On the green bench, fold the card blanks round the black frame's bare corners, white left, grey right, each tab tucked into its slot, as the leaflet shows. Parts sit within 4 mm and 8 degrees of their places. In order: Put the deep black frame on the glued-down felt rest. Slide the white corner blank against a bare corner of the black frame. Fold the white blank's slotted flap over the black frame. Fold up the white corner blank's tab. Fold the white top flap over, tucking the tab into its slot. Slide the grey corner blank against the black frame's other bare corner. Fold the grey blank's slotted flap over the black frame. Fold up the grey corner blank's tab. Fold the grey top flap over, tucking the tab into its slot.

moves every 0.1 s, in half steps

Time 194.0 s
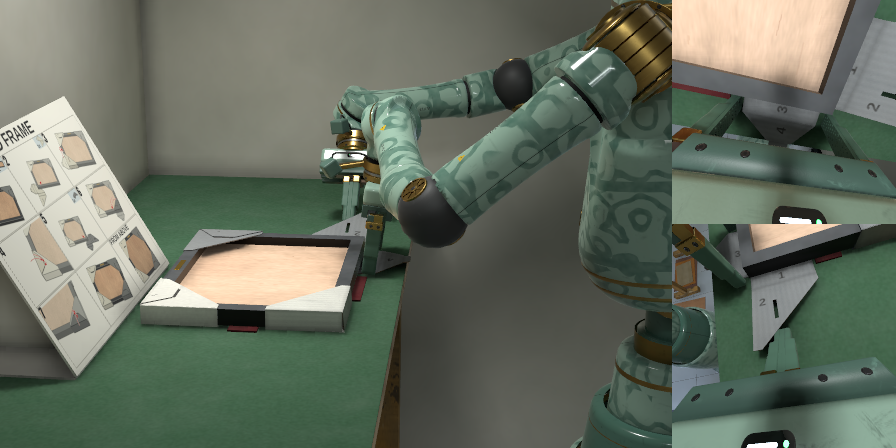C517 R507639709491576436401500515000e583587750 L515641665480598502512500599110e533600595

L503494499510500573500
L503496499509500572500
L504496501509498567490
L504498501508500542500
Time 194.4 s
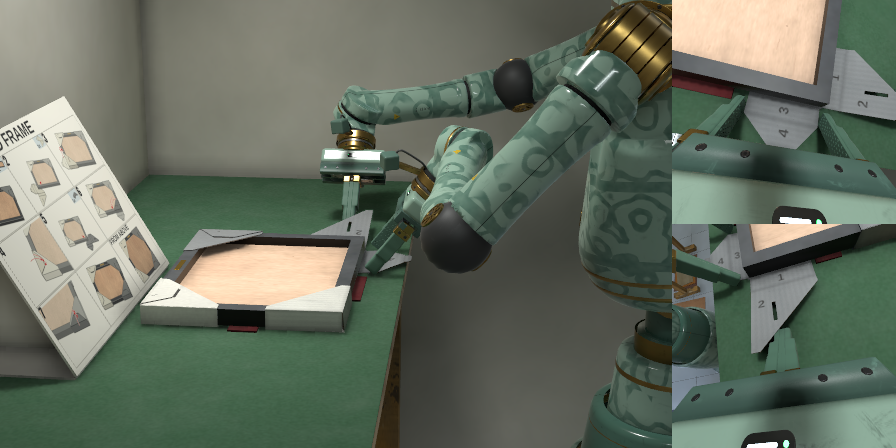C517 R507639709491576436401500515000e583587750 L516641665436576508512500599102e540608591

L503498499
hold
L500500500500500500497
hold
hold
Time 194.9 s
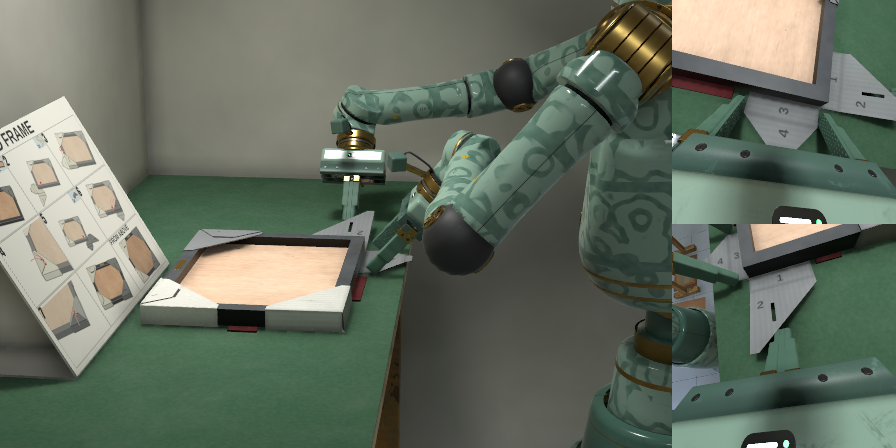C517 R507639709491576436401500515000e583587750 L515640665434574509512500599102e541608590

R478504480 L497500501
R452508460500502500500 L494500498
R443504446 L494498498500500500500
R447494446
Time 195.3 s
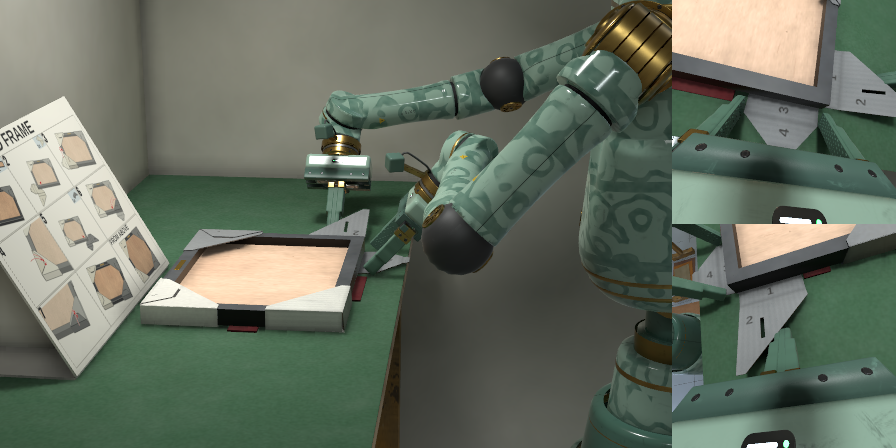C517 R499640703490576436401500515000e575584738 L514640665434574508512500599102e541608590

R471474453
R497458459
R511454459
R516460455
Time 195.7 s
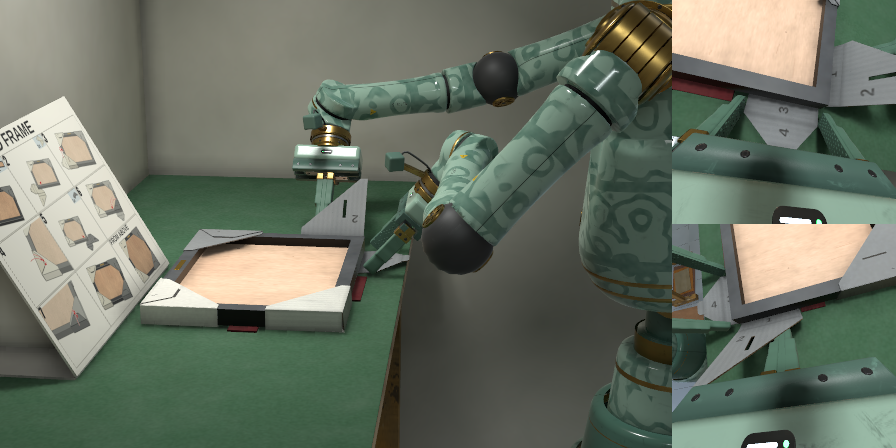C517 R496633693490576436401500516000e573582736 L515640665434574508512500599102e540608590

R515468447 L500500500
R511478442
R505496447
R500514454
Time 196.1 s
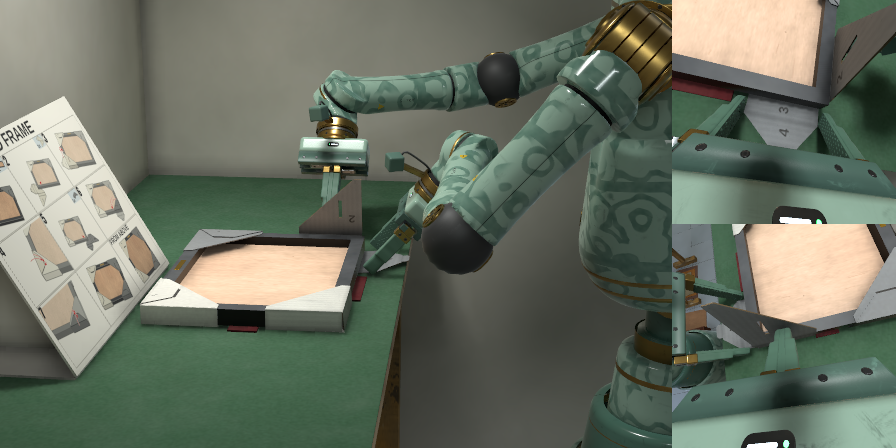C517 R498629681490576436401500516000e573582736 L514640665434574508512500599102e540608590

R496520463
R494518474
R495514487
R496514495
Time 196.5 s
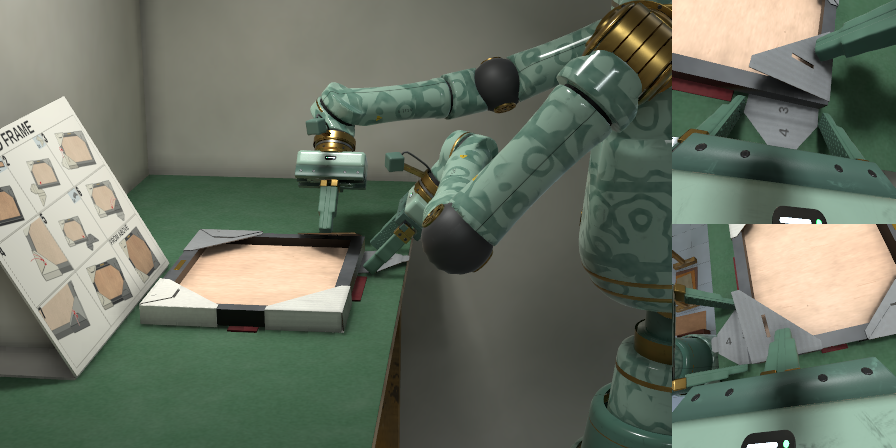C517 R497633676490576436401500515000e572583730 L514640665434574508512500599102e540608590

R497514501
R499512502
hold
hold
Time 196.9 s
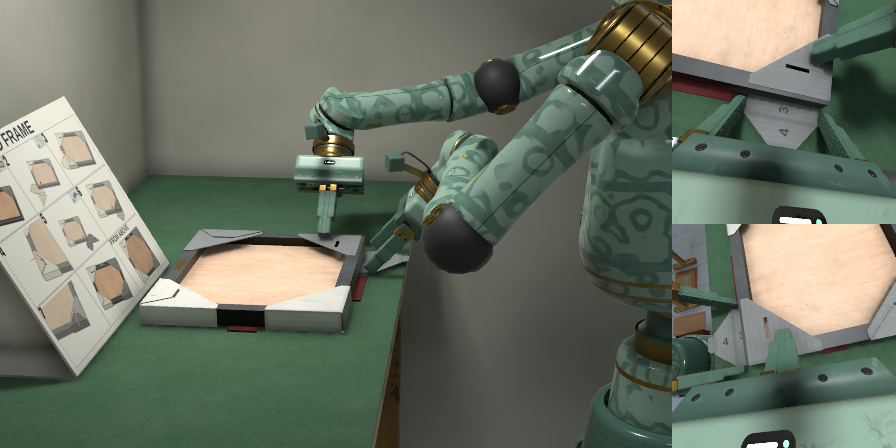C517 R497634676490576436401500515000e571584729 L514640665433574508512500599102e540608590

hold
R504506501 L504498498
R507506500 L506498499
R507506500 L506498499
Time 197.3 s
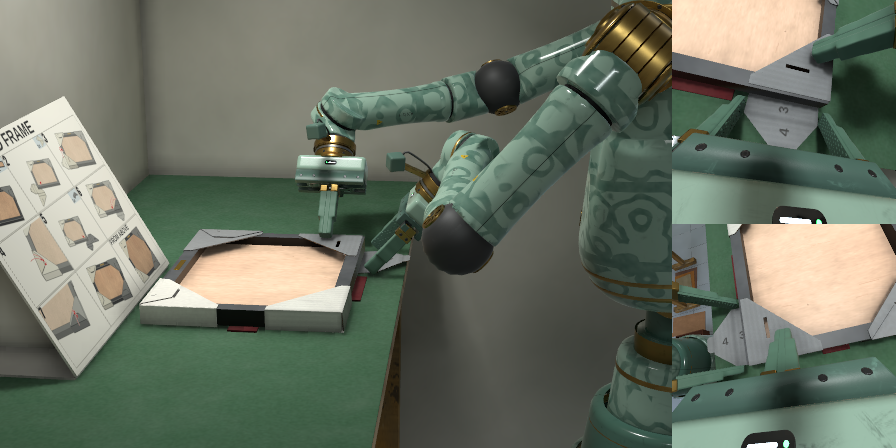C517 R497634676490576436401500515000e572584730 L515640665434574509513500599102e541608590

L503494499
L498490499501500506500
L497486501502500511500
L496488499502498511500e496496502
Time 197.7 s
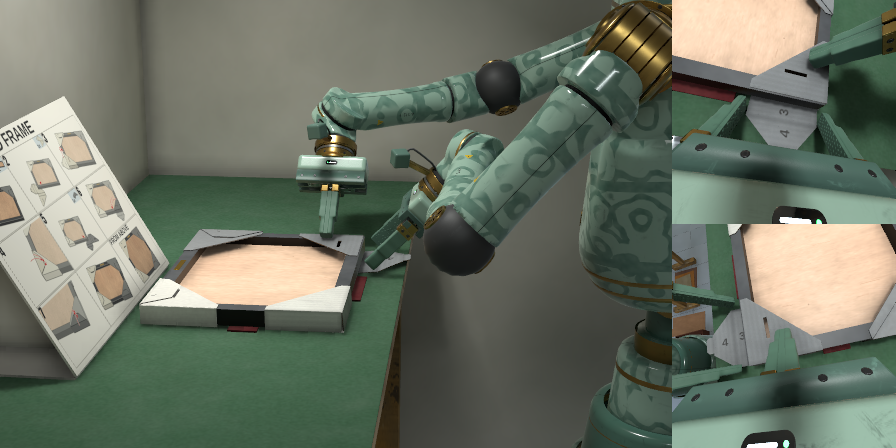C517 R497634676490576436401500516000e572584730 L515638665430571509512500599099e541608590

L497494501
hold
hold
R500500500500500500500
hold
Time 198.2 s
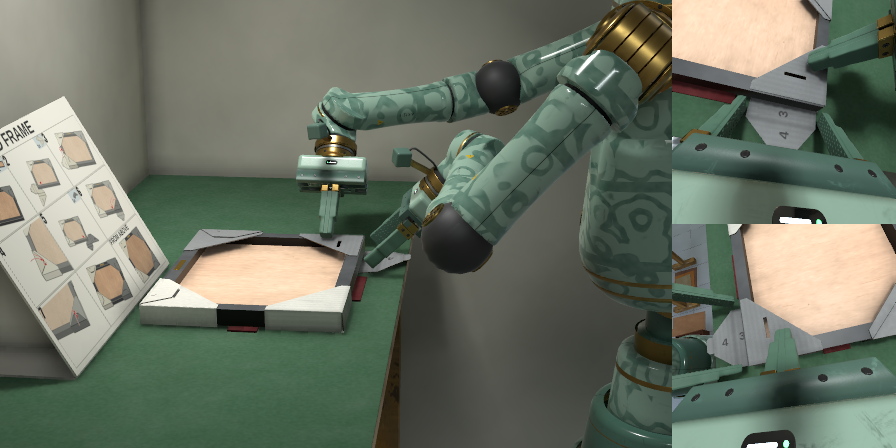C517 R497634676490576436401500515000e572584730 L514638665429570509512499599099e540608590

hold
hold
hold
L502500501498500499511
L502502501498500496500
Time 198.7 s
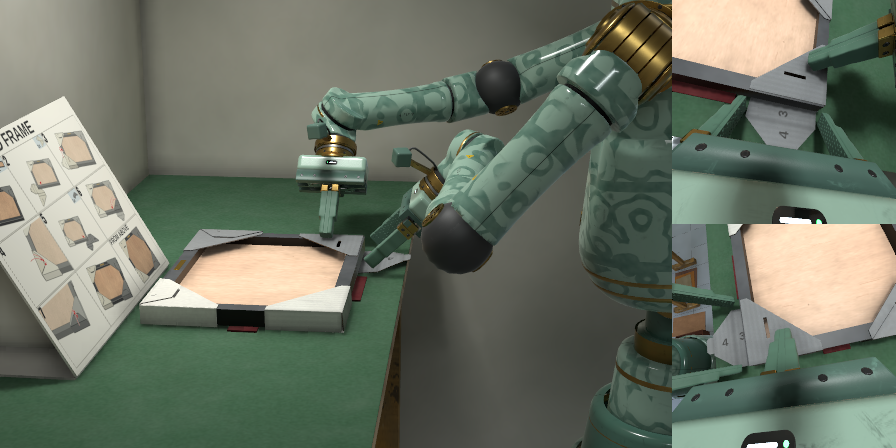C517 R497634676490576436401500516000e572584730 L515638665429570508512500599109e540608590

L502506501499500494500
L500508500500500493500
L500512500500500493500
L498512499499500494500
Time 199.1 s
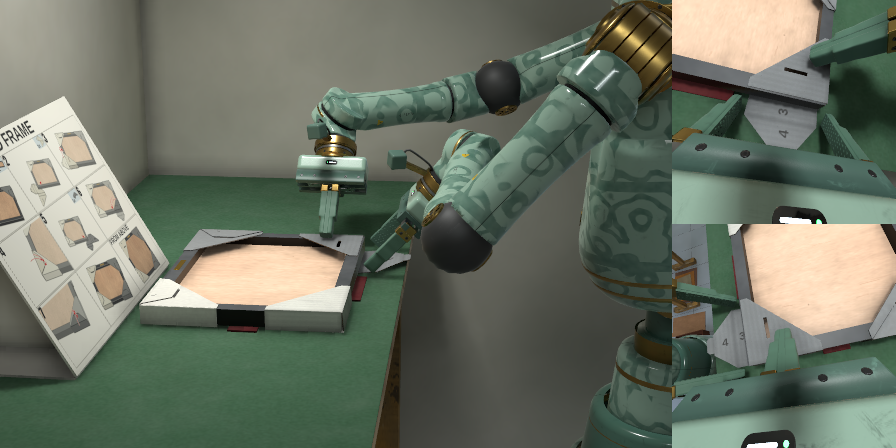C517 R497634676490576436401500515000e572584730 L515639666432573508512500599110e540608590

L500508500
hold
hold
L503502499500500500488
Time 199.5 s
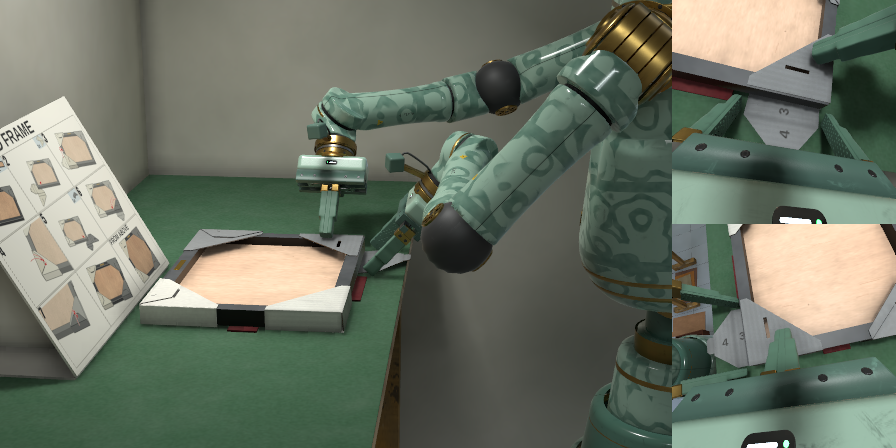C517 R497634676490576436401500515000e572584730 L514641665433574508512500599107e540608590

hold
L502500501
hold
L502500501501500498495
hold
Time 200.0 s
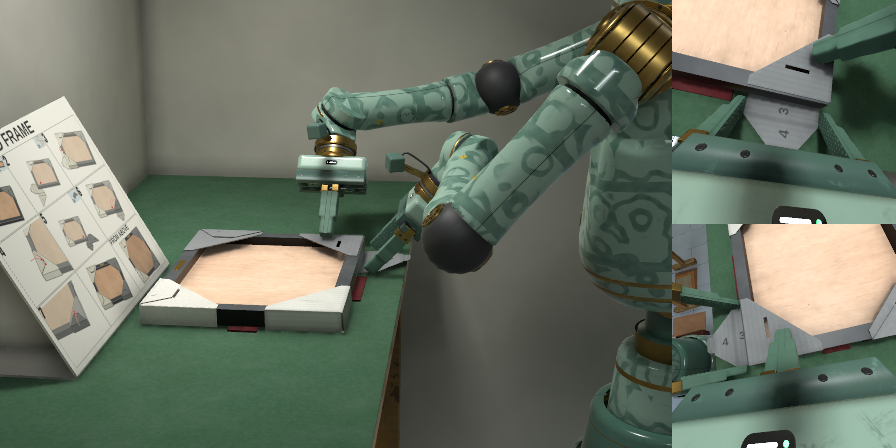C517 R497634676490576436401500515000e572584730 L514641665433574507512501599101e540608591

hold
R500502500
R503506499 L501500498502502501500
L501494498502502504500
L498490499503500507500
L496486502503500514500
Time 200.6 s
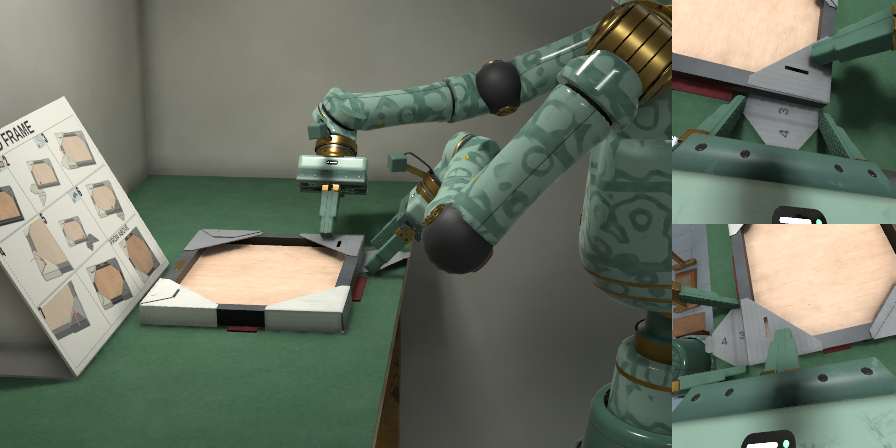C517 R498634676489576435401499516000e572585731 L515640665432573508512500599101e540608590

L493484503502500521500
L492484502505500525500e497498501
L490486500506500526500e496496499
L491490499503500517500e498496499
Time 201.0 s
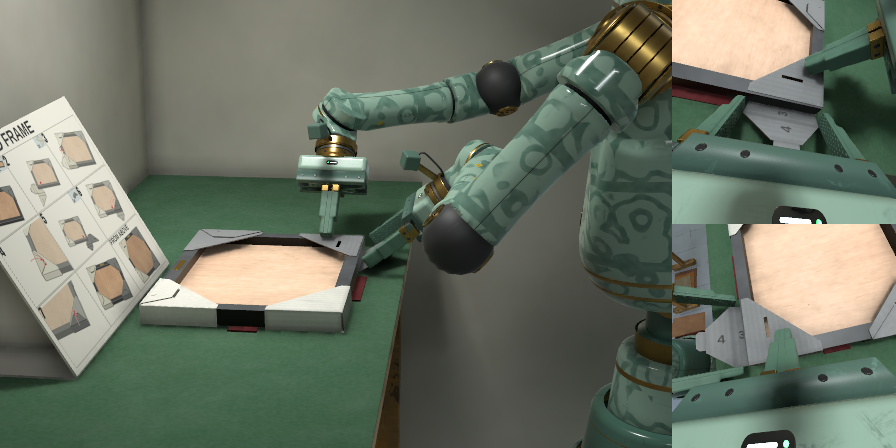C517 R497634676489576435401499516000e572585731 L513637666421560510513500599102e541608590

L494494498502498508510e498498499
hold
L502500501500500500500
hold
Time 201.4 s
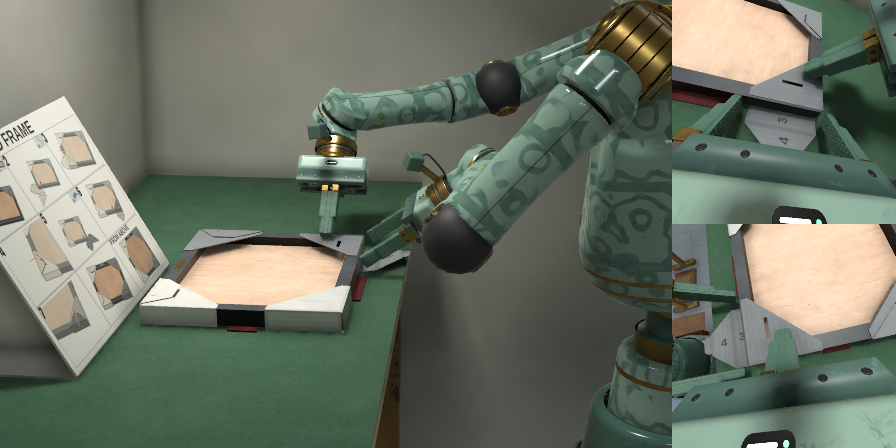C517 R497634676489576435401499516000e572585731 L513637666419557510512500599110e540608590

L503496499
L514480497
L527466497
L519474496e544536499
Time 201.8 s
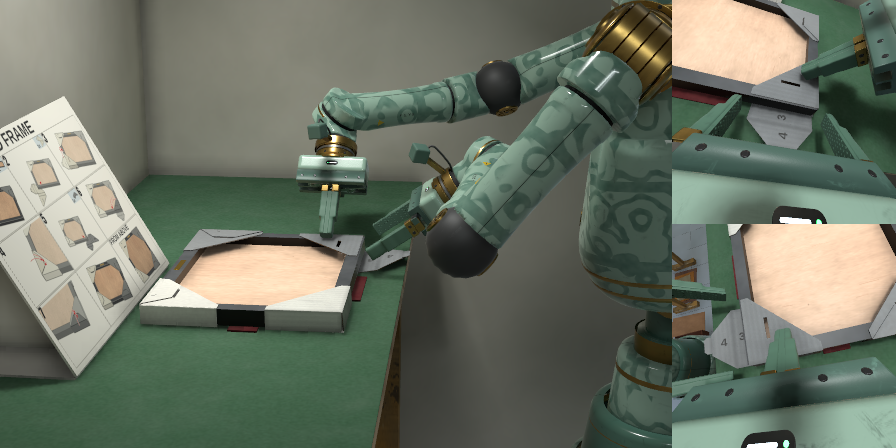C517 R497634676489576435401499516000e572585731 L516633665419557510512500599110e543610591

Le566550497
Le574550498
L499500497e578546503
Le580542507
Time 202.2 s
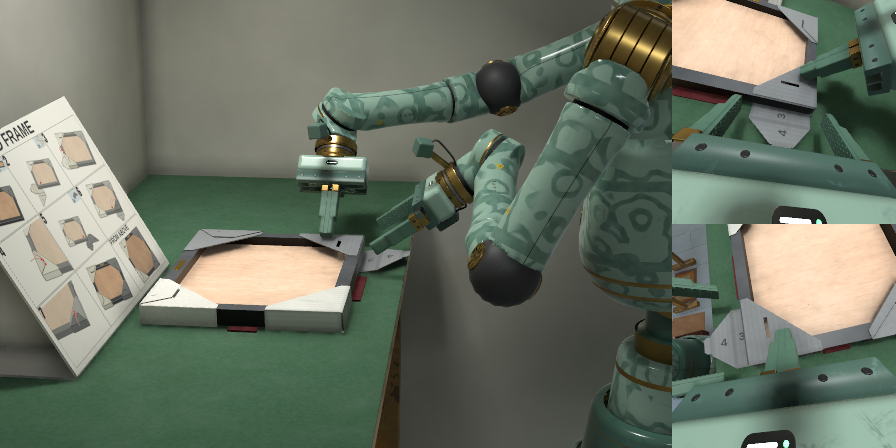C517 R497634676489576435401499516000e572585731 L517632665419558510512500599110e558620591

L499500497e584538512
Le587532519
L499500497499498502500e591526524
Le592518529
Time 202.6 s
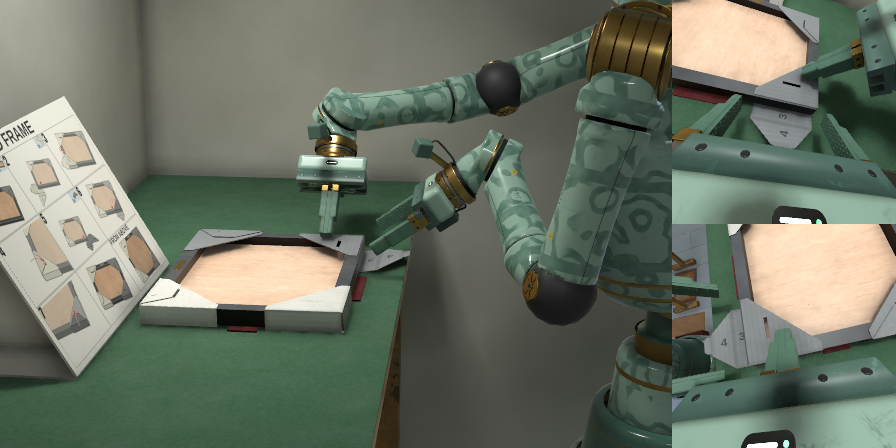C517 R497634676489576435401499516000e572585731 L517632665419558510512500599110e577627595

Le593512535
L511492498489510502460e583508531
L535478495464532502460e548504509
L549472492443550502460e508500488
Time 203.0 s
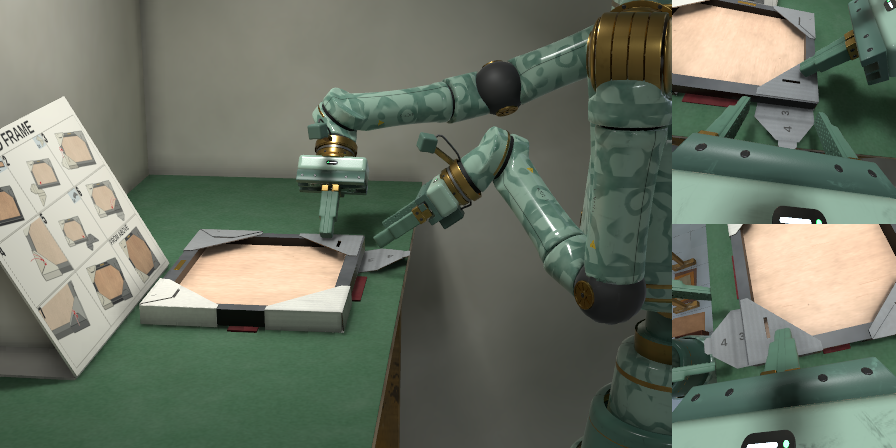C517 R497634676489576435401499516000e572585731 L520629665420559512523512596074e593629600

L546480493433560502460e482500478
L539492496430566503460e468498473
L534500499431568506465e460498470
L530508499432570507500e454496468
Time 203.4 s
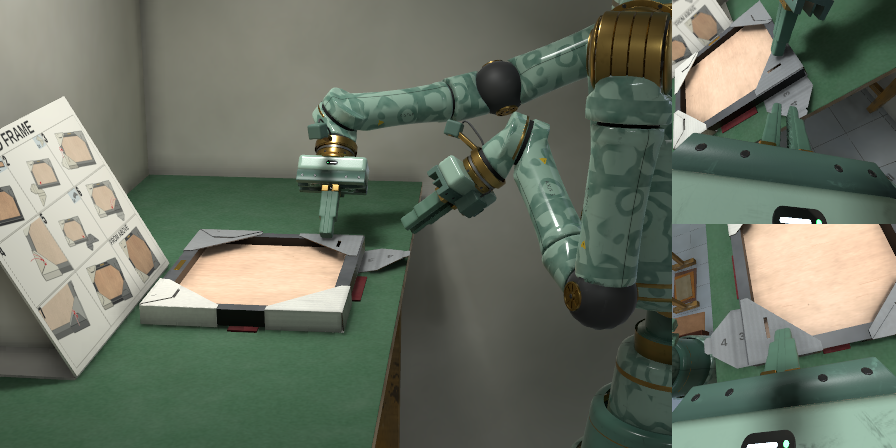C517 R497634676489576435401499516000e572585731 L529627664425564516557551564009e587629594

L521514498432572507500e447492468
L511518502437570507500
L499520512445562509500
L494516513461546507500
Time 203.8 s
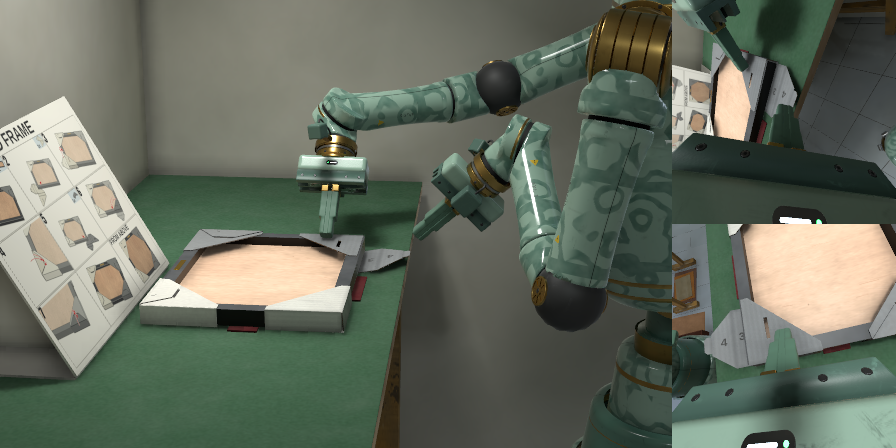C517 R497634676489576435401499516000e572585731 L532631664432569522569571490000e575626588

L495508507482522502500
L499502502496506499500
hold
hold
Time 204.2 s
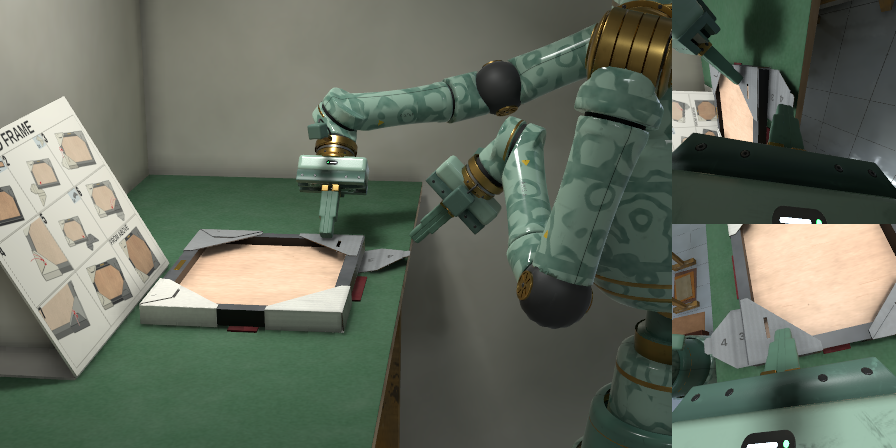C517 R497634676489576435401499516000e572585731 L532632665433571523567571477000e572625588

L501524503
L501544506
L497532505
L493510503
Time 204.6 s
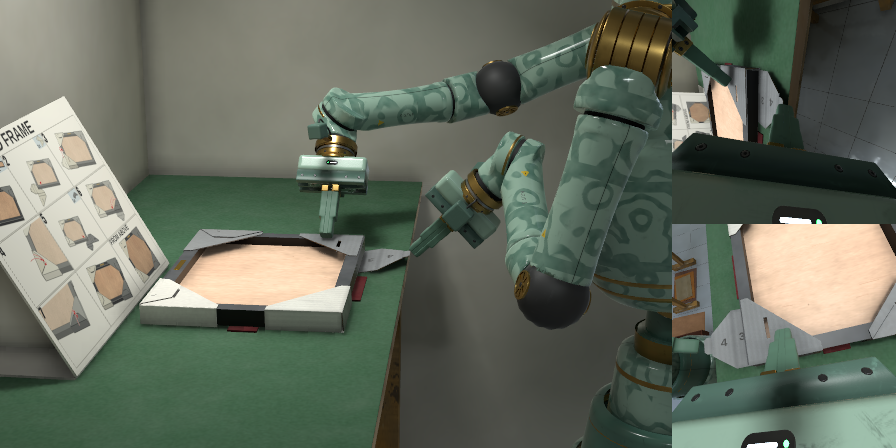C517 R497634676489576435401499516000e572585731 L531638666433571523567571477000e570625586

L490500500
L489498502500502500500
L483498503
L477500501
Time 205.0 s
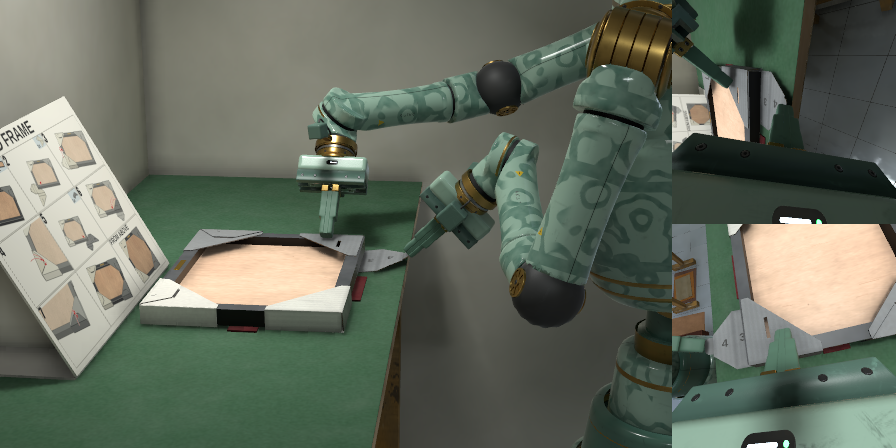C517 R497634676489576436401499516000e572585731 L529638666433571523567571477000e569624586

L480502501e480492498
L487502501
L492502502
L494502501
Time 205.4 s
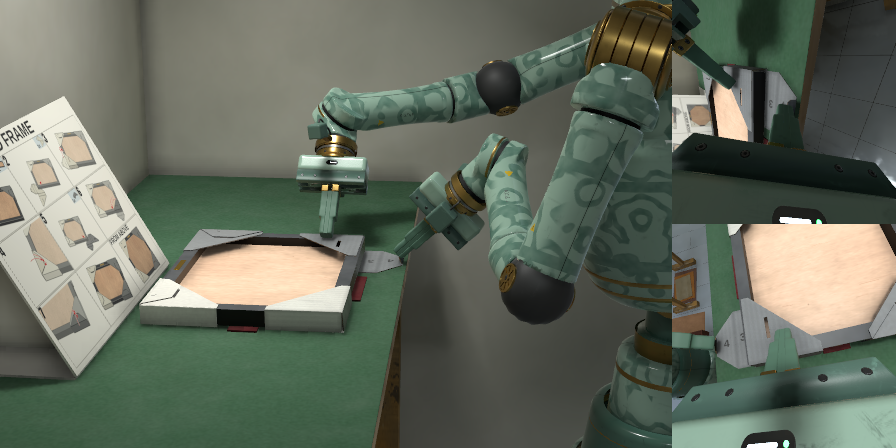C517 R497634676489576435401499516000e572585731 L525639666433571523567571477000e565623585

L496506502
L497508501
L497510501
L498510499
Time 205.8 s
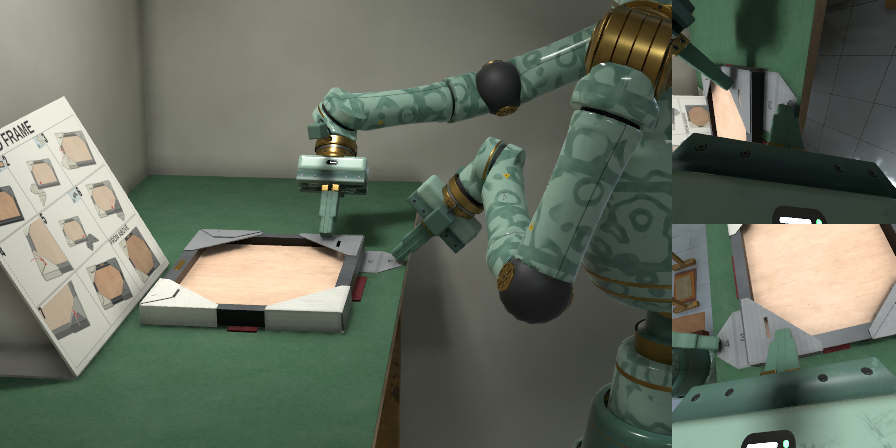C517 R497634676489576435401499516000e572585731 L524640667433571523567571477000e565623585

hold
L500500500
L503490499
L503476499
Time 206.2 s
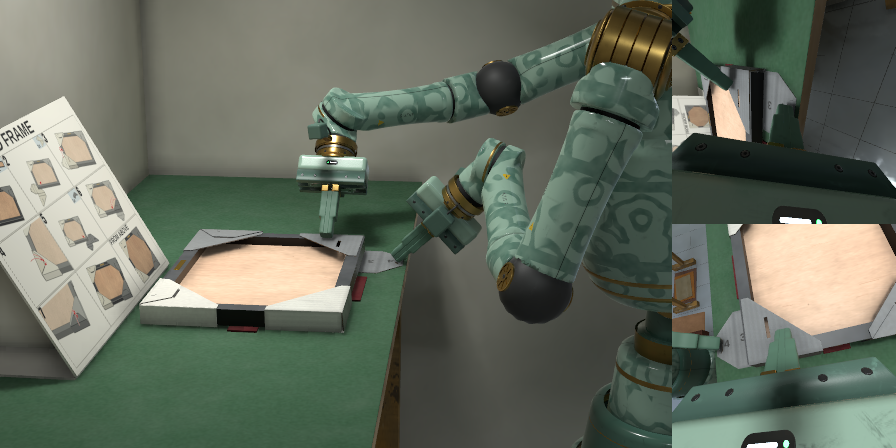C517 R497634676489576435401499516000e572585731 L525640667433571523567571477000e565623585

L508468498
L514466497500500500530
L519478496
L521494498
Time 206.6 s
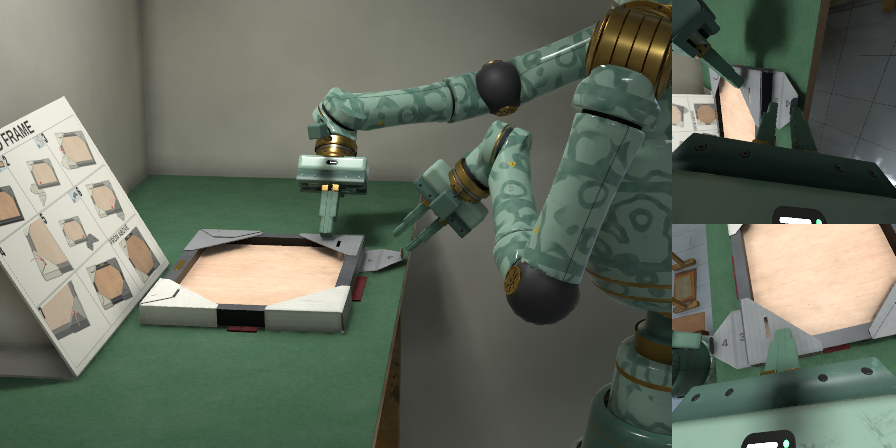C517 R497634676489576435401499516000e572585731 L528634666433571524567571476030e568624587

L513508502
L502518504
L497514501
hold
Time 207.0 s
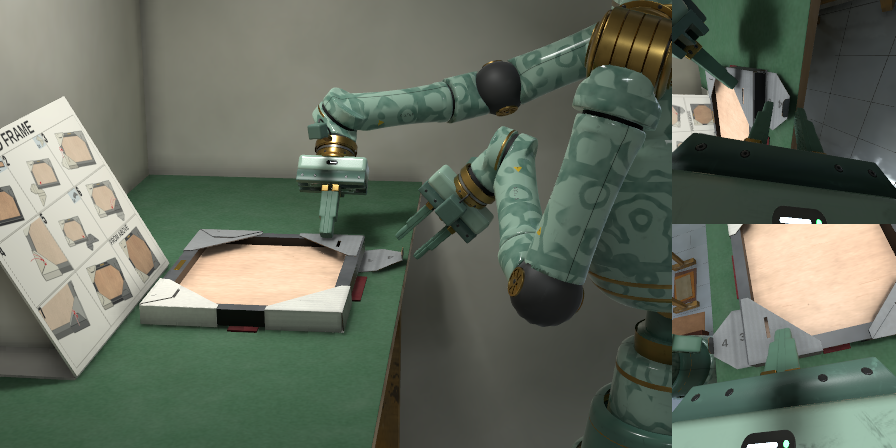C517 R497634676489576435401499516000e572585731 L529636667433571523567571477030e569624587

L500500500
hold
L500502500
L494508501
L489512502
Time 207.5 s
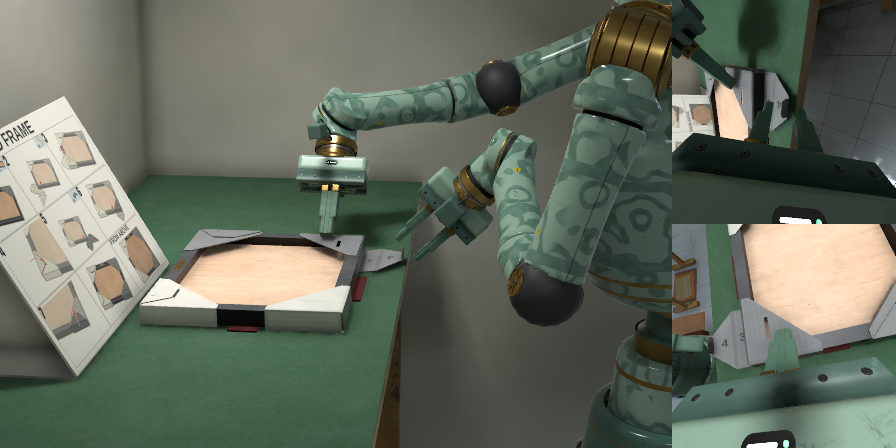C517 R497634676489576435401499516000e572585731 L528637667433571523567571476030e568624586

L485508504
L482502505e480492498
L483498503
L486494503
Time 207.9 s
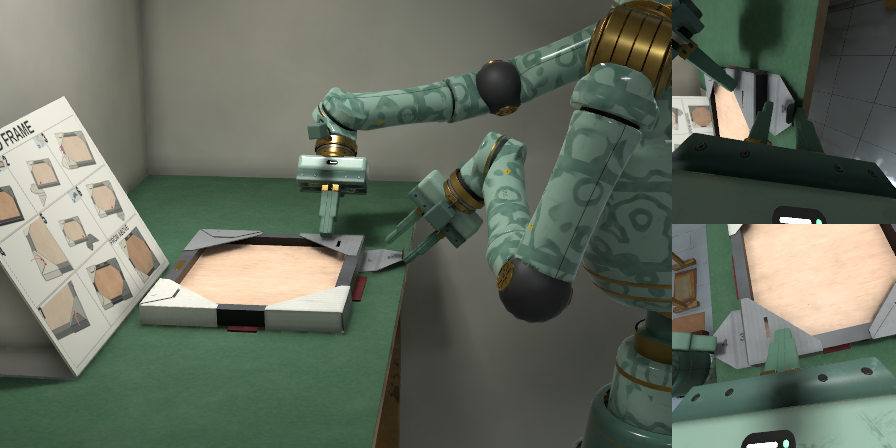C517 R497634676489576435401499516000e572585731 L525638667433571523567571477030e565623586

L484484501500502500500
L480476501
L476468503
L473462503
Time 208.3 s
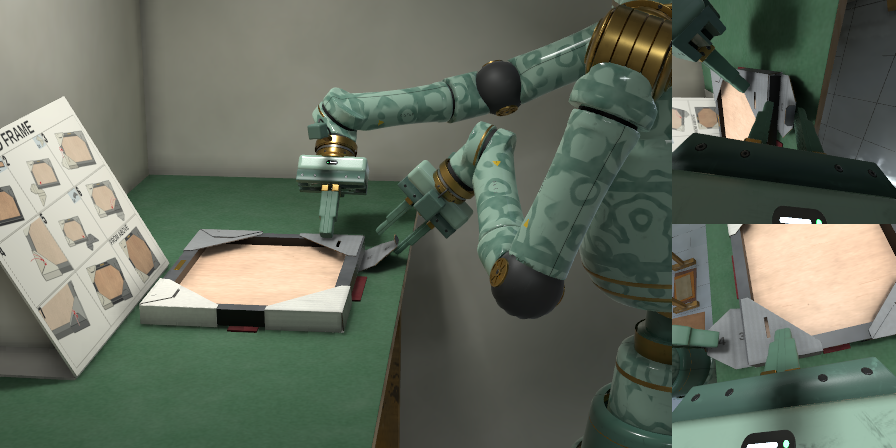C517 R497634676489576436401499516000e572585731 L520633668434571524567571476030e562622588

L466466503
L459474503
L458480505
L461484504
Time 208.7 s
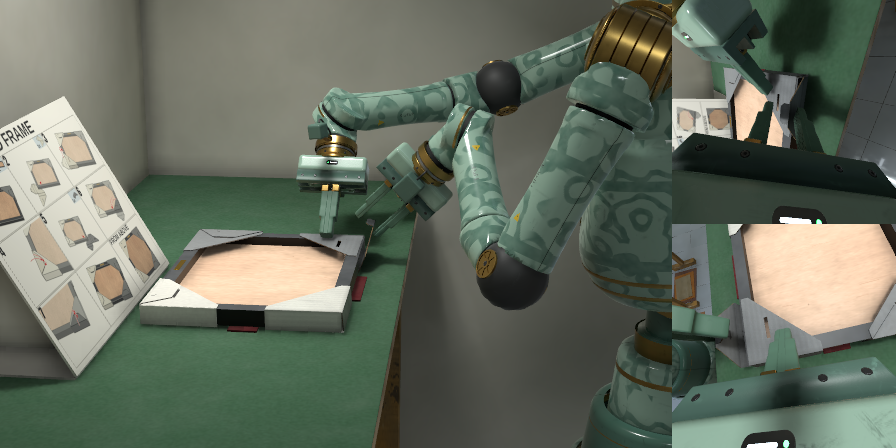C517 R497634676489576435401499516000e572585731 L512627669434571524567571476030e558620591

L466490503
L470496501
L474502502
L479506502
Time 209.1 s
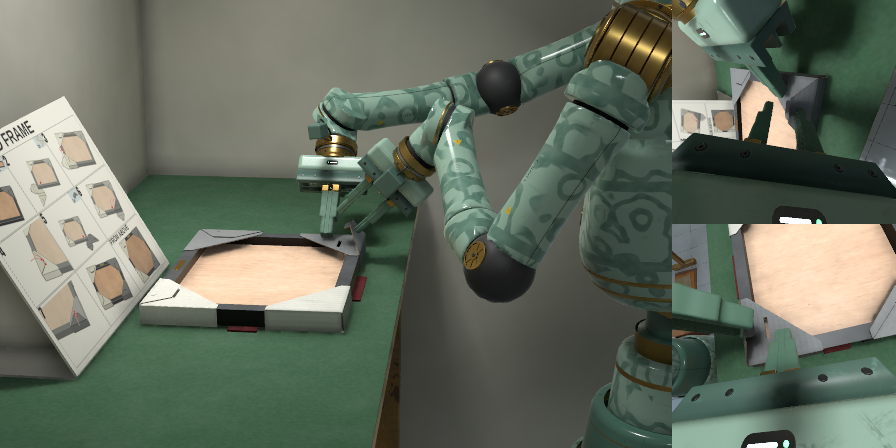C517 R498634676489576435401499516000e572585731 L505626669434571524567571476030e554618592

L484508501
L487506501
L490504500
L493504500
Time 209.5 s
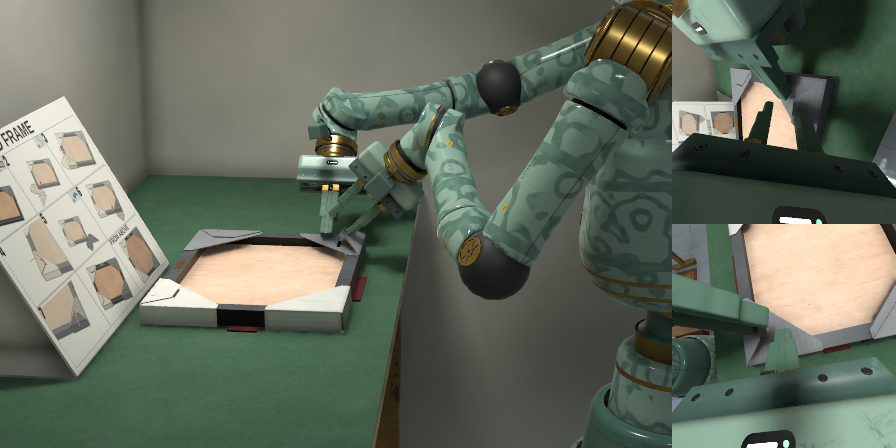C517 R498634676489576435401499516000e572585731 L502627670434571524567571476030e552617591

L496506499
L498506499
L498506499
L498508499
